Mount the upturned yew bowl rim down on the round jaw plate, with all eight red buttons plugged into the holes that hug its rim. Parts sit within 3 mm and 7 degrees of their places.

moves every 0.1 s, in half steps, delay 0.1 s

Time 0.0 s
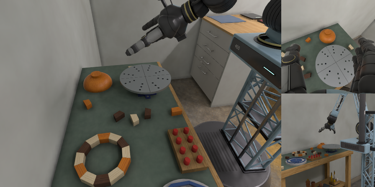C539 R500555399425558531538499592152t500408676i530590678m500590678r470590678e602415408

hold
Ri500503499r500503499
Ri500513494r500513494
Ri500520490r500520490
Ri500528483r500528483
Ri500522485r500522485
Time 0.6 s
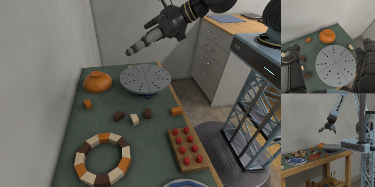C539 R500555399425558532538499592152t500408676i530606671m500590678r470606671e602415408

Ri500512491r500512491
Ri500506495r500506495
Ri500503497r500503497
hold
Rt500504500i500502498m500497500r500502498
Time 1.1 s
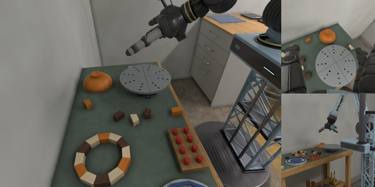C539 R500555399425558532538499592152t500407676i530623659m500590678r470623659e602415408

R500500500500498500500t500507500m500493500
Rt500510500m500490500
Rt500510500m500490500
Rt500510499m500490499
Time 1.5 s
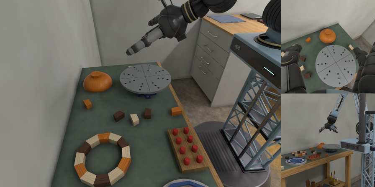C539 R500555399424558531537499593145t500414676i530622660m500583679r470622660e602415408

Rt500508499m500490499
Rt500507499m500489499
Rt500506500m500489500
Rt500507500m500489500 B496500500
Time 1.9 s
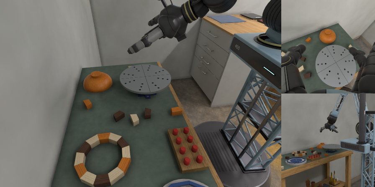C539 R500555399424558531537499593122t500425676i530622660m500570678r470622660e602415408

Rt500508500m500489500 B486500500
Rt500508500m500489500 B473500500
Rt500509500m500489500 B467500500
Rt500509500m500489500 B473500500
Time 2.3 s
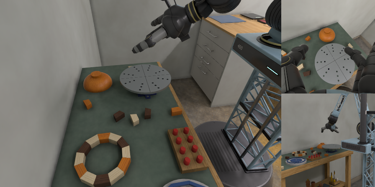C539 R505555400425558531537499593100t500433676i530622660m500556678r470622660e607415408

Rt500509500m500488500
Rt500509500m500488500
Rt500509500m500488500
Rt500509500m500488500
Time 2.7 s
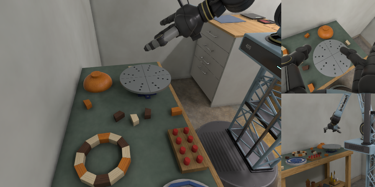C539 R512555400424558531537499593077t500442676i530622660m500543678r470622660e614415409

Rt500509500m500488500
Rt500510500m500489500
Rt500512500m500496500
Rt500512500m500496500
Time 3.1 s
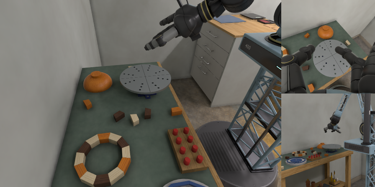C539 R512555400424558531537499593053t500452676i530622660m500529678r470622660e614415409

Rt500512500m500497500
Rt500512499
Rt500512499
Rt500504499i500502498m500493498r500502498
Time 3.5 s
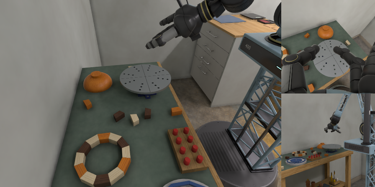C539 R512555400424558531537499593036t500465676i530622660m500524678r470622660e614415409

Rt500500501i500503497m500500501r500503497
Rt500501501m500501501
R500502497496504501500t500502500i500503497m500499500r500503497
R501504494488510501500t500510497i500501499m500487495r500501499
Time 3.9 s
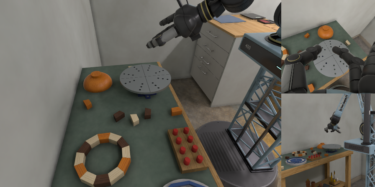C539 R512555400424558531537499593030t500470676i530621660m500523678r470621660e614415409

R503506490478518502500t500502500i500504497m500501500r500504497
R505506486472524504500t500502500i500505496r500505496
R508508481464532505500t500499501i500504496r500504496
R507512477456538506500
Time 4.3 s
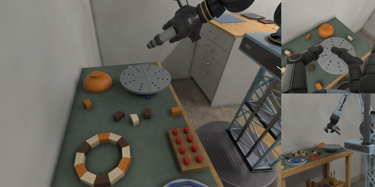C539 R513556398427561531548512587023t500474675i530623658m500520677r470623658e614415408

R508514471454542506500i500501499r500501499
R508514468454544506500i500504496r500504496
R510516467454546506500
R511516469454546506500i500504496r500504496
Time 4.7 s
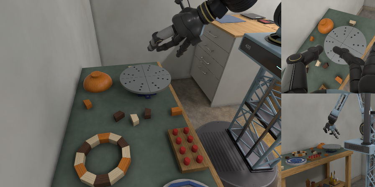C539 R514559392433567532569540561026t500474676i530622660m500523678r470622660e612416407

R509514470454546506500
R511514469455548504500i500503498r500503498
R510516467455550504500
R510516467457550503500
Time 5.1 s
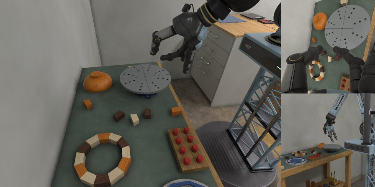C539 R517562386440574530580557518026t500474676i530623659m500523678r470623659e610416407

R511516469460550504500
R511514469460550504500
R512516470460552504500
R512514470460554504500
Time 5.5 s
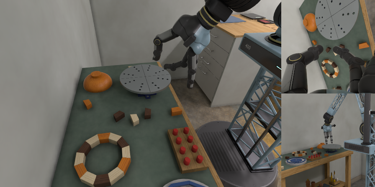C539 R519566379448581527576558471026t500474676i530624657m500523678r470625657e608417406

R512514470461554502500
R511514471463554501500
R511514471464554500500e485506504
R511512471464554500500e486504505
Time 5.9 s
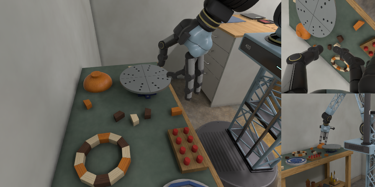C539 R522569372456587523554546430026t500474676i530625657m500523678r470625657e605418405

R511512471464556500500
R511510471464556500500
R508510471466556499500
R508510471466556499500
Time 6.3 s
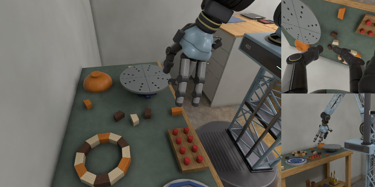C539 R524572366463591516520525405026t500474676i530625657m500523678r470625657e603419405

R508512471468556497500
R509512470468556497500
R511512469468558497500
R508512468468558497500
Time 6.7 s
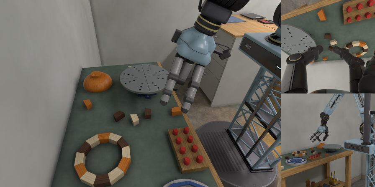C539 R526574360469595508479502402026t500474676i530625657m500523678r470625657e602419404

R508512468468558495500
R509514465469558493500
R507516467469558493500
R509518465471558492500
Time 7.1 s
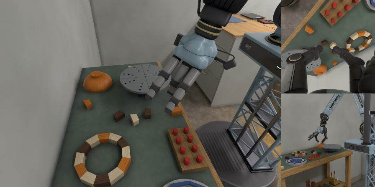C539 R528577352473596499440482422026t500474676i530625657m500523678r470625657e600420402

R509520465470558491500
R509520465471558489500
R509522465473558491500
R509526465474560490500
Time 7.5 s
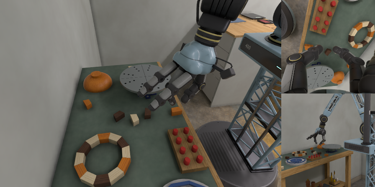C539 R529581345477597490413474459026t500474676i530625657m500523678r470625657e597422400

R510530467475560487500
R508530468475560487500
R508530471477558487500
R509532473479556486500
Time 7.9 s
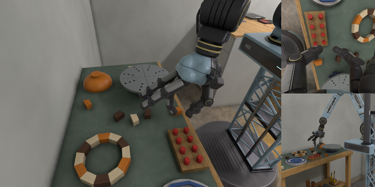C539 R531587338478596482402479505026t500474676i530625657m500523678r470625657e594424394

R507532477481550489500
R506528482485544491500
R507520487489534493500
R504514492491526495500
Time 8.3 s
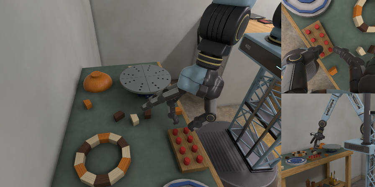C539 R532593333479595477410490543026t500474676i530625657m500523678r470625657e590427388

R502510496494518495500
R502508496495512496500
R502506496499506498500
hold
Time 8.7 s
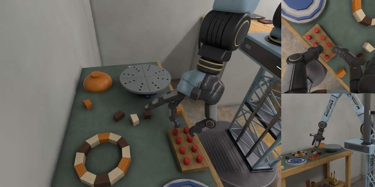C539 R533596331479595476417496556026t500474676i530625657m500523678r470625657e588429386

hold
hold
R494514499
R490530500
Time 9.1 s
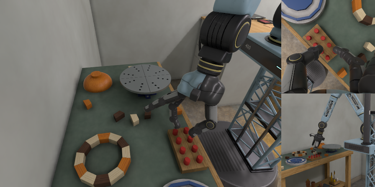C539 R533596331478595476418496557026t500474676i530625657m500523678r470625657e588429385

R487542500
R490544500
R494538499
R497530500
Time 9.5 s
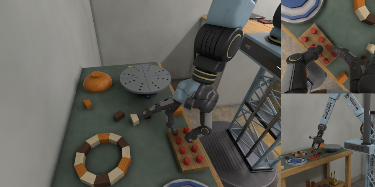C539 R531603331479595476418496557026t500474676i530625657m500523678r470625657e582433382

R501516502
R501506502
hold
hold
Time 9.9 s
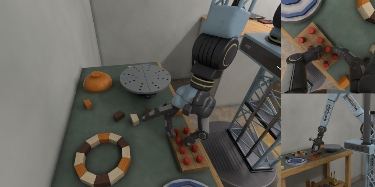C539 R531608331479595476418496557026t500474676i530625657m500523678r470625657e579436380

R500500500
R500504500
R500506500
R500508500
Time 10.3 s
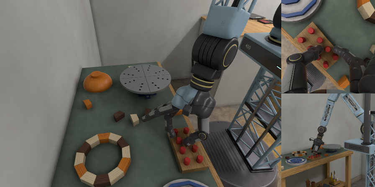C539 R531608331478595476418495557026t500474676i530625657m500523678r470625657e579436379

R500508500
R500508500
R500508500
R501508502
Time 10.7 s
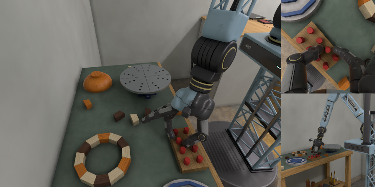C539 R530610331479595476418496557026t500474676i530625657m500523678r470625657e578437379

R500500500
hold
R500500500
hold
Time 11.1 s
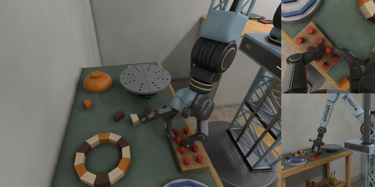C539 R530610331479595476418496557026t500475676i530625657m500523678r470625657e577438379

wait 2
R501498502m500499500
R501498502500498500500t500504500m500496500
Rm500495500
R500500500t500504500m500495500
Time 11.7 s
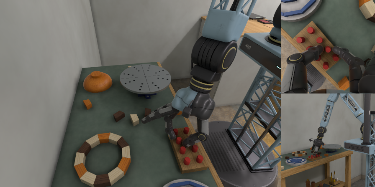C539 R531610331479595476417496556022t500476676i530625657m500521678r470625657e578437379

Rt500504500m500495500
Rt500504500m500495500
Rt500499500m500499500
Rt500502499i500498502m500495498r500498502
Rt500506498i500493506m500490496r500493506
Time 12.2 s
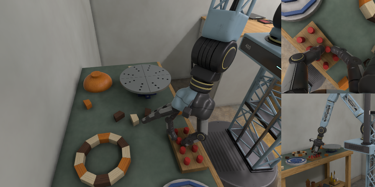C539 R531610331479595476417496556015t500479676i530625657m500517679r470625657e577437379

R500500500500498500500i500493506m500489496r500493506
R500498500t500507498i500492506m500491497r500492506
R500490500t500506498i500492506m500492497r500492506
R500480500500502500500i500492506r500492506
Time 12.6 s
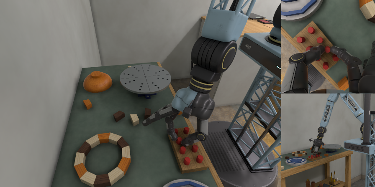C539 R531610331479595476417496555013t500479676i530618663m500516678r470618663e577437379

R500464503t500505498i500492505r500492505
R499448506500502500500i500492505m500493497r500492505
R494426512500506500500i500492505r500492505
R488414524500512500500i500492505r500492505
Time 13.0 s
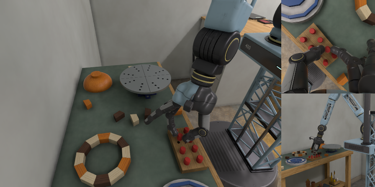C539 R531603331479595476417495556013t500480676i530608670m500516678r470608670e582433383

R477416546501516502500m500493498
R466430567501518502500
R457454582501520502500
R453474590500522500500
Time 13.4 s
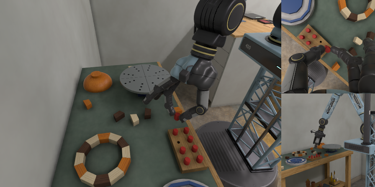C539 R527586340475595479424495565014t500480675i530600674m500517678r470600674e595424392

R451490594501524502500
R450498595503524500500
R451500594503524500500
R449502598501524502500
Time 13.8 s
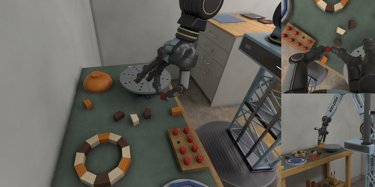C539 R517583359472594484435494576014t500480675i530600674m500517678r470600674e596422399

R451502596501522502500
R452504595501520502500t500504499i500501499r500500499
R455510588501516502500
R459516578501514502500i500500499
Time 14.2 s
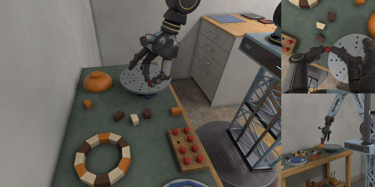C539 R507583379469594489448493585014t500480675i530600674m500517678r470600674e592423406

R470524556503510500500
R483526534
R493516513501502502500
R499506506
